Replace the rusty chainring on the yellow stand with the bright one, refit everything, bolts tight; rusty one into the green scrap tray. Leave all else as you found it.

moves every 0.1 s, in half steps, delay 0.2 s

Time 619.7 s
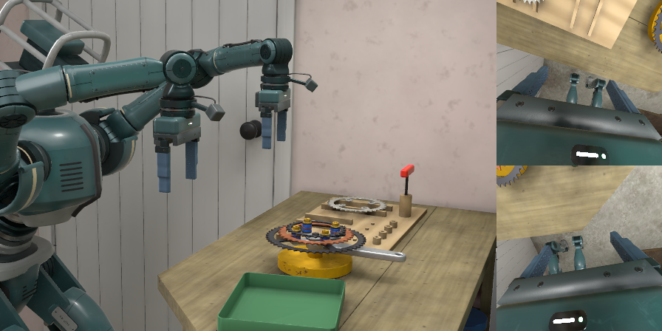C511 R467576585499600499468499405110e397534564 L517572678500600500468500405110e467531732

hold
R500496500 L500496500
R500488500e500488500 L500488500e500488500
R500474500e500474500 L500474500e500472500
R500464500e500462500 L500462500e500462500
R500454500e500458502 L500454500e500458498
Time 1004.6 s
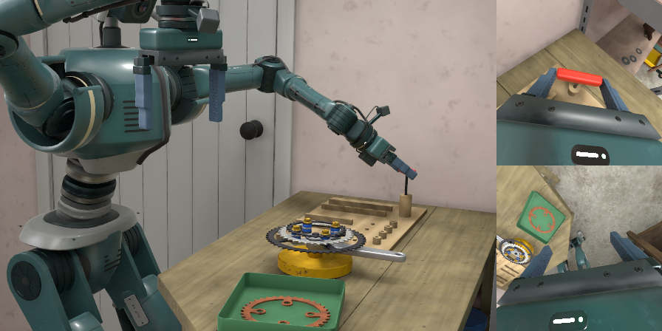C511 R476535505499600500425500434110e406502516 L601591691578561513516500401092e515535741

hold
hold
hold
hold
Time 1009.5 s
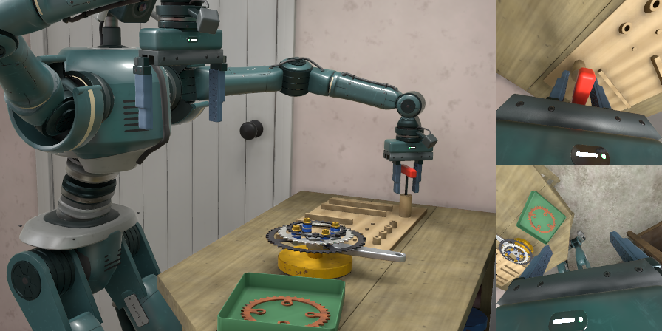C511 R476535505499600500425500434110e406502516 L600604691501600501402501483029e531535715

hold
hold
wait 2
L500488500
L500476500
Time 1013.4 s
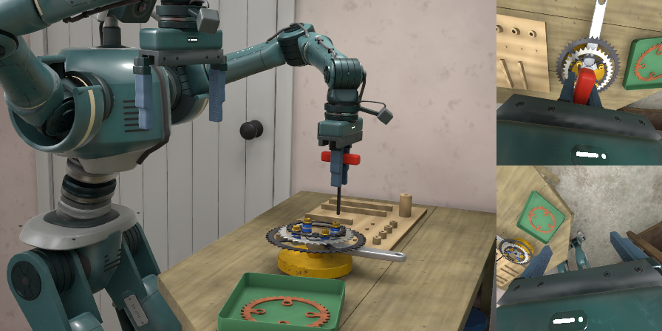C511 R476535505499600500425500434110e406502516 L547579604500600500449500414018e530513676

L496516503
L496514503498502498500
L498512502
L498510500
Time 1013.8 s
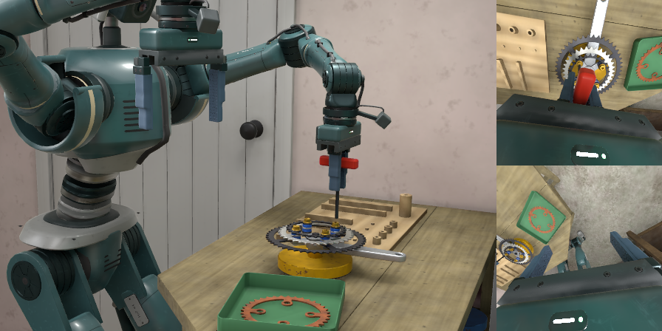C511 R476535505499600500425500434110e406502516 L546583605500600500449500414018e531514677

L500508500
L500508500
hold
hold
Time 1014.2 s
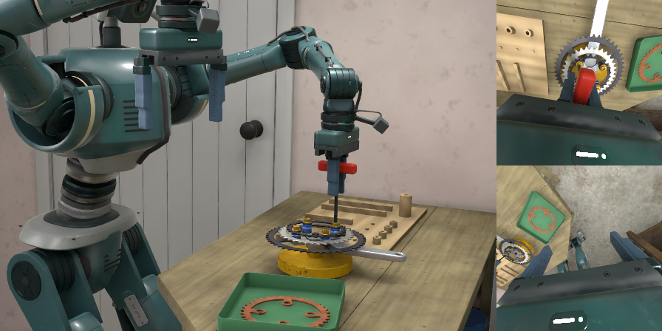C511 R476535505499600500425500434110e406502516 L546584605501600500448500414018e531515677

hold
L500502500500514500500
L500502500500532500500e500502498
L502502500500558500500
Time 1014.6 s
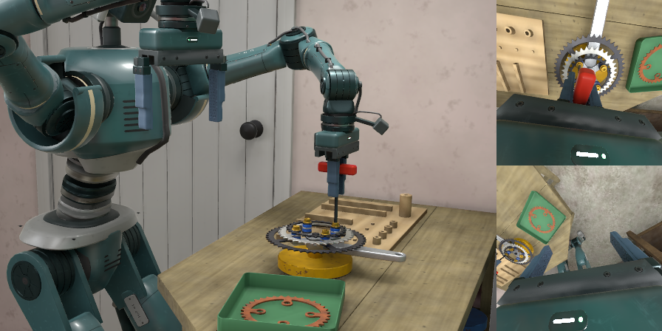C511 R476535505499600500425500434110e406502516 L546585605501600500445500417018e531515677

L502502500502580500500
L502502500500592500500e504510501
L502502500500598500500
L502504500500600500500
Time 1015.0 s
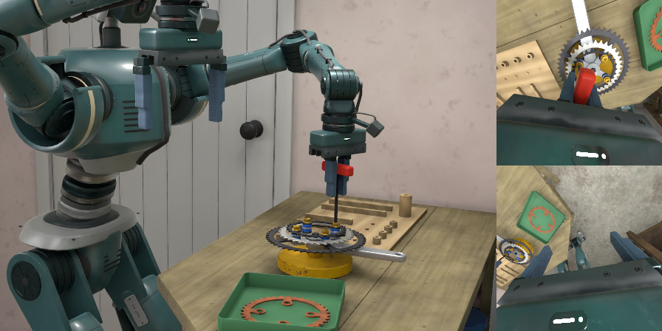C511 R476535505499600500425500434110e406502516 L546585605501600500409500458018e532517677

L502504500500600500500e504512503
L502504500500600500500
L502504500500598500500
L502504500500588500500e504512501
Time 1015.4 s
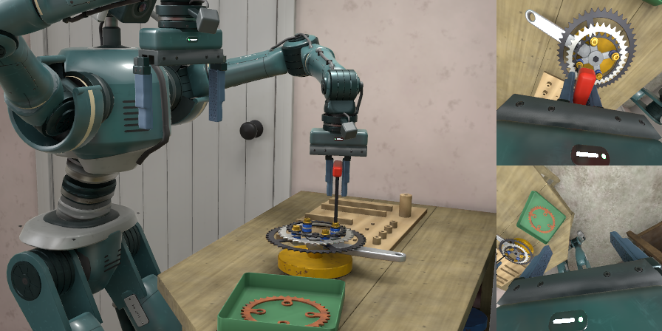C511 R476535505499600500425500434110e406502516 L546585605501600500403501523018e533519678

L500504500500576500500
L500504500500562500500
L500504500500554500500
L500506500500550500500e500504498
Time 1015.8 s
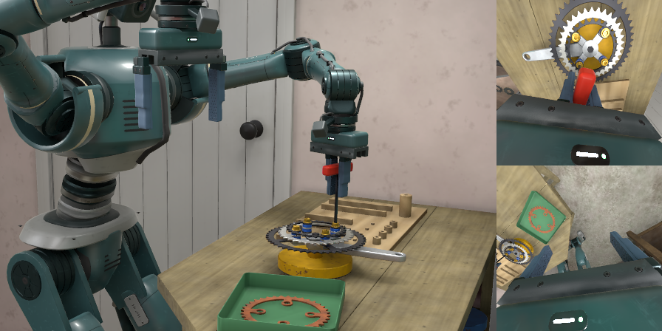C511 R476535505499600500425500434110e405502516 L546585605501600500439501579018e533522678

L500506500500550500500
L500506500500550500500
L500506500500548500500
L500506500500542500500
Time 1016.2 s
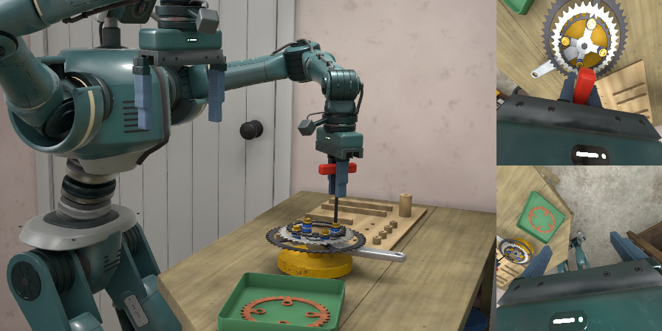C511 R476535505499600500425500434110e406503516 L546585605501600500467501594018e533523678

L500506500500536500500
L500506500500522500500
L500506500500510500500
hold
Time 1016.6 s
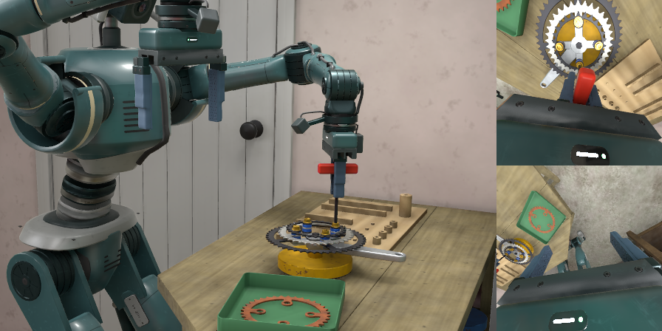C511 R476535505499600500425500434110e406503516 L546585605501600500493500600018e534524678

hold
L500504500500490500500e499492496
L500500500500476500500
L500490500500476500500
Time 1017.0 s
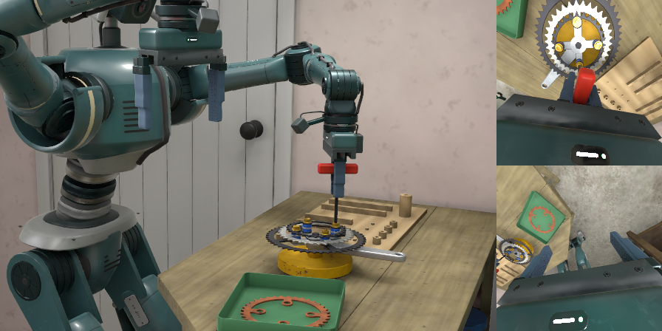C511 R476535505499600500425500434110e406503516 L546585605501600500491500600018e534524678

L500480500500482500500
L496472497500478500500
L491476495500464500500
L481486491500438500500
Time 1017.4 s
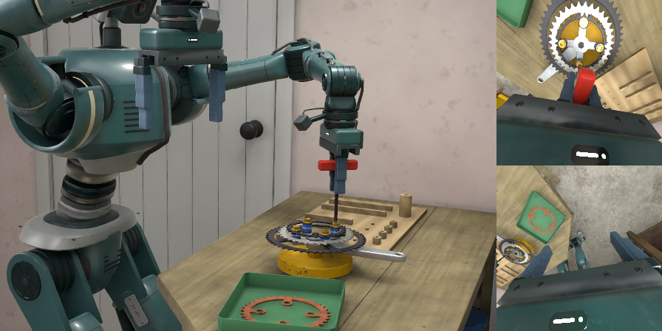C511 R476535505499600500425500434110e406503516 L546582605501600500474500597018e533521678

L471494490500414500500e493478491
L467498490500400500500e493478491
L467498490500396500500e493482489
L467500490500394502500e492480487
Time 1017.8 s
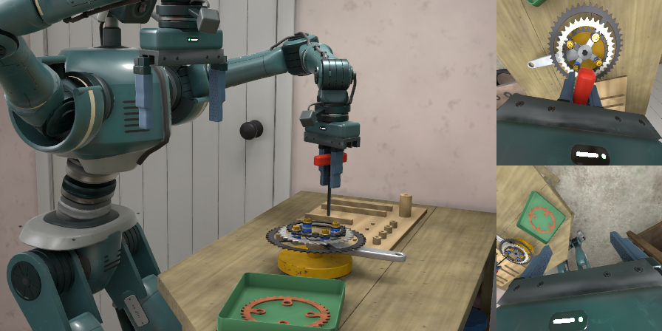C511 R476535505499600500425500434110e406502516 L541580602501600500424501565018e532518676

L467500488500392502500
L467498488500392500500
L465498487500394500500e488476484
L467500490500398500500e486472484
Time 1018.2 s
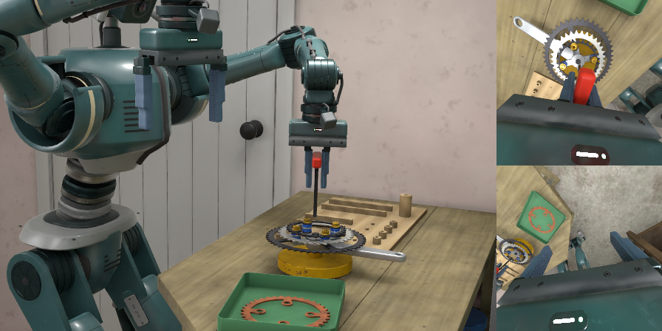C511 R476535505499600500425500434110e406502516 L533580600500600500400500490018e530514673

L471500490500406500500
L479498493500430500500
L487500494500456500500
L494500497500478500500
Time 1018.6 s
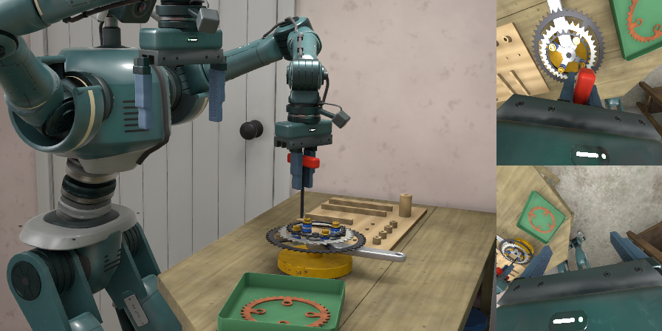C511 R476535505499600500425500434110e406502516 L528580597500600500425500434018e528509671

hold
hold
L498506502
L496514503
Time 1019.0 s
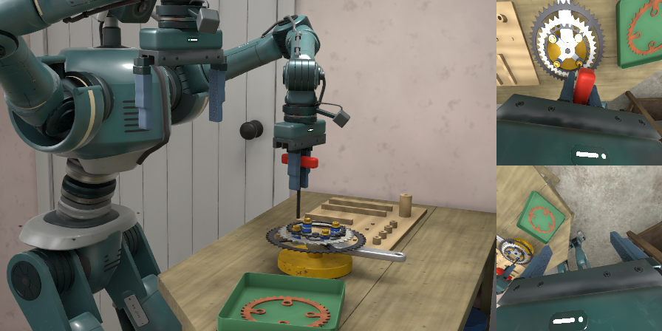C511 R476535505499600500425500434110e406502516 L526580597500600500435500424018e527509670

L497516504
L498514502
L498512502
L500510500
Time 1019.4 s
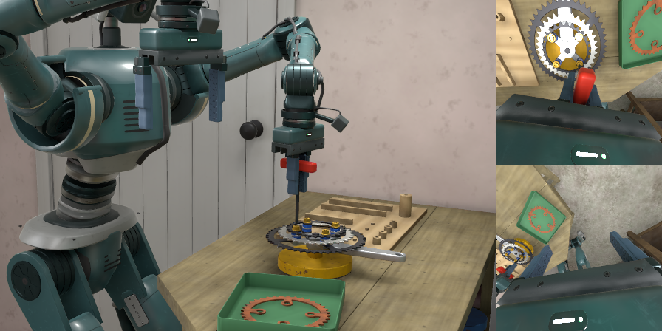C511 R476535505499600500425500434110e406502516 L526582597500600500435500424018e528509670

L500508500
L500508500
hold
hold
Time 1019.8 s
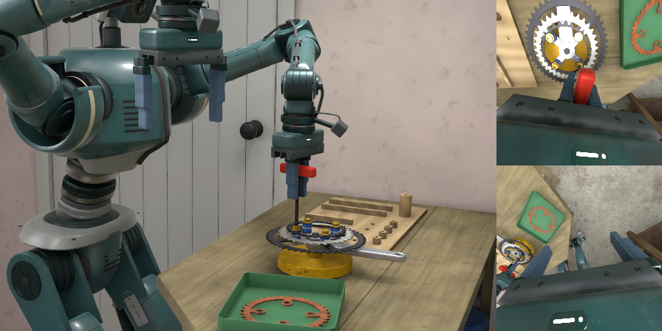C511 R476535505499600500425500434110e406502516 L526585597500600500435500424018e528511670

hold
L500502500500512500500
L500502500500530500500e500500500
L500502500500556500500
L500502500500580500500
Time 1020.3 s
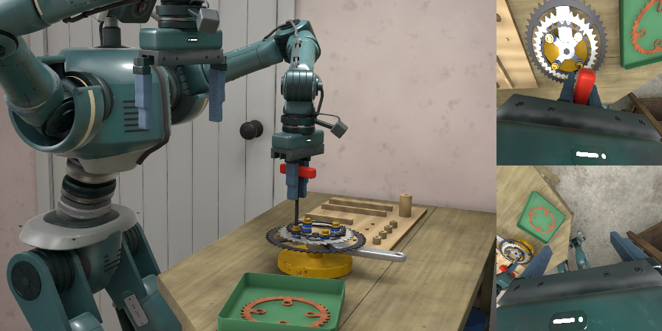C511 R476535505499600500425500434110e406502516 L526585597500600500430500428018e528511670

L502502500500592500500e507518505
L502502500500596502500
L502502500500598500500e506514503
L500504500500598500500
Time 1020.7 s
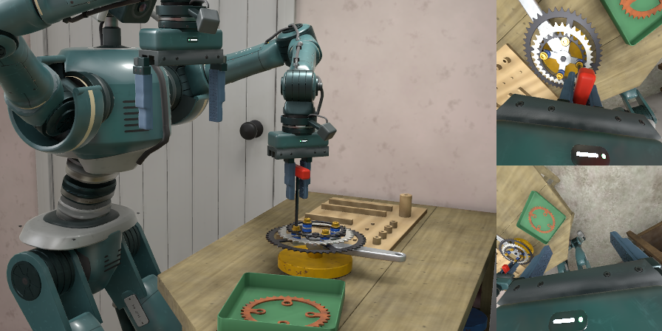C511 R476535505499600500425500434110e406503516 L526585598500600500402500481018e530515671

L500504500500598500500
L502504500500596500500e506516503
L502504500500586502500
L500504500500572500500
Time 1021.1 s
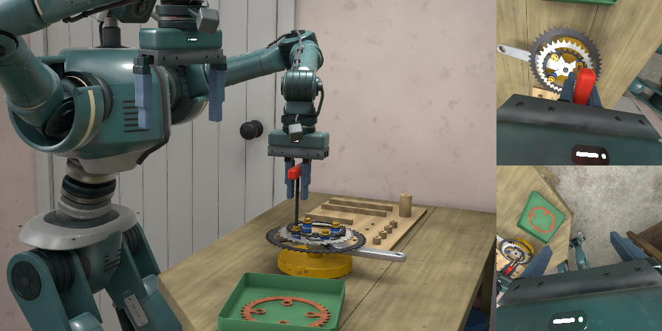C511 R476535505499600500425500434110e406502516 L526585598501600500410501544018e531517671

L500504500500560500500e502508500
L500504500500552500500
L500504500500550500500
L500506500500550500500
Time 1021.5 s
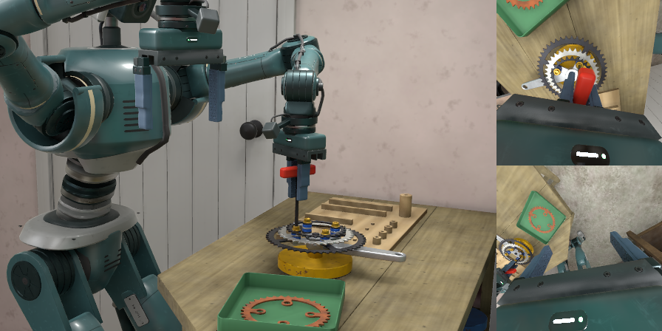C511 R476535505499600500425500434110e406502516 L526585597500600500452501588018e532520671

L500506500500550500500
L500506500500548502500e502504502
L500506500500542500500
L500506500500536500500
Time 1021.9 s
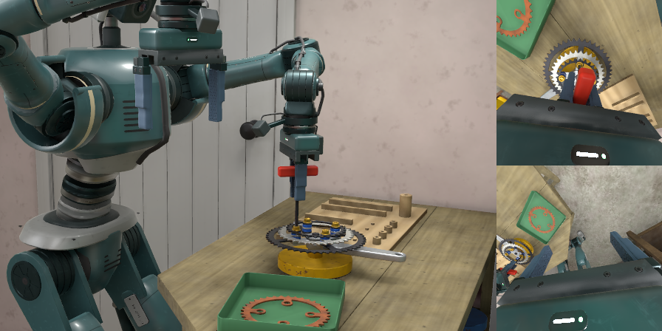C511 R476535505499600500425500434110e406502516 L526585597501600500485500599018e532521671

L500506500500522502500
L500506500500510500500
hold
hold
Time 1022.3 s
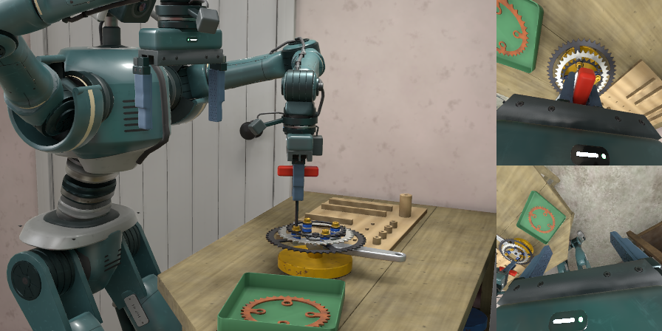C511 R476535505499600500425500434110e406502516 L526585597501600500504500600018e532521671

L500504500500492500500
L500500500500478500500
L500492500500476502500
L500482500500482500500
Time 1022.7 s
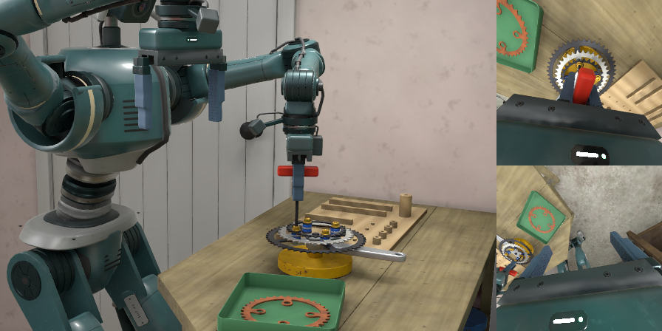C511 R476535505499600500425500434110e406502516 L526585597501600500502500600018e532521671

L502474500500482500500
L501474504500472500500
L505484511500446500500e497480510
L508494515500422500500e496480514
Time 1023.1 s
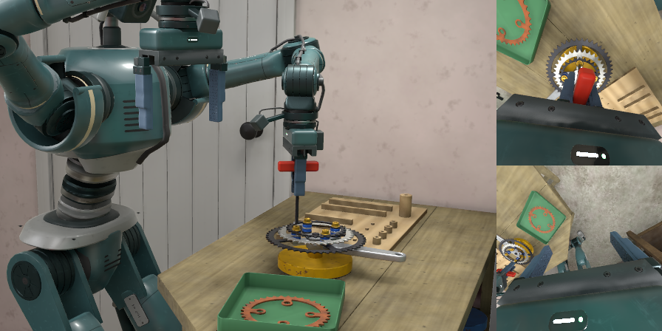C511 R476535505499600500425500434110e406502516 L526581597500600500483500599018e532519672

L510498517500408500500e498484516
L510498517500402500500e500488518
L510498519500400500500e498484518
L510498519500400500500e496480518
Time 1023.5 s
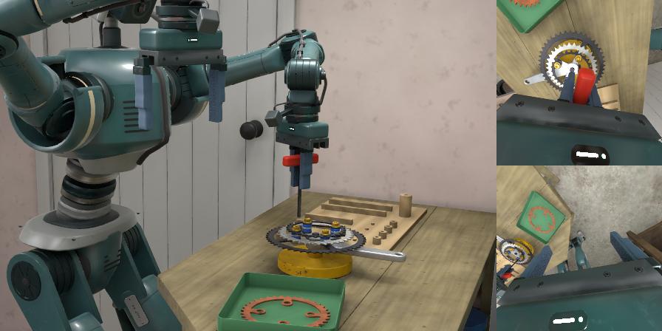C511 R476535505499600500425500434110e406502516 L528580601501600500430501572018e531515676

L508498519500400502500e496482516
L510500519500400502500e496484516
L510500519500400500500e496484516
L510498519500400500500e496484514
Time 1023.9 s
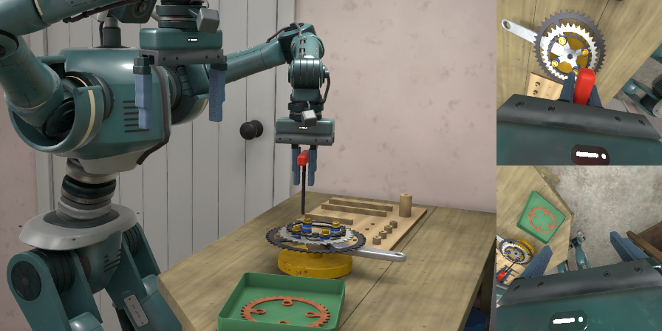C511 R476535505499600500425500434110e406503516 L530579605500600500400500504018e530512679

L508498517500404500500e494484513
L508498515500412500500e494484511
L506500513500434500500e495488509
L505500509500458500500e497492506
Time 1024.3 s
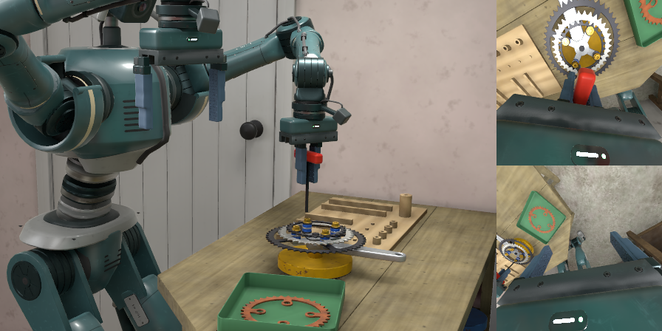C511 R476536505499600500425500434110e406502516 L532579609500600500423500436018e529508683

L501500504500480500500
L500498500500494500500
hold
hold
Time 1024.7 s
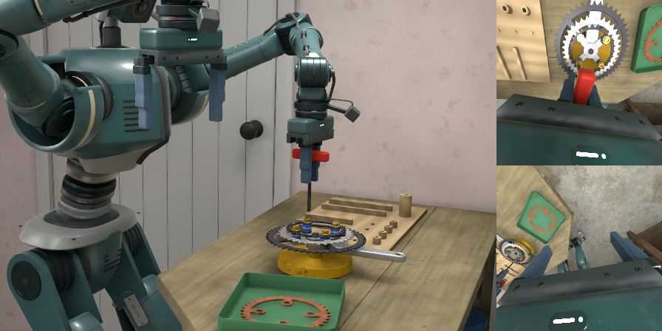C511 R476535505499600500425500433110e406502516 L533579611500600499444500417018e529507683

L498508502
L497514504
L497516504
L498516502
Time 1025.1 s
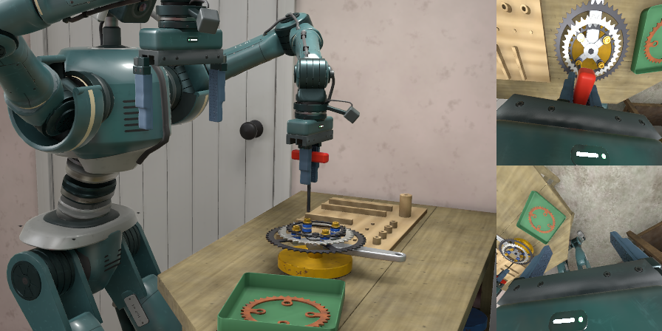C511 R476535505499600500425500434110e406502516 L532581611500600500444500417018e529508684

L500514502
L500510500
L500508500
L500506500
